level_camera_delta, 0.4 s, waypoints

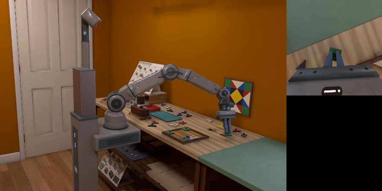R 522 541 1569, 10 92 -38, -96 0 -27, 12. Base. Camera 604, 1 21 98, 100 -2 0

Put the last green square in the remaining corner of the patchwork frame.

R384476532500443500488 B500500500
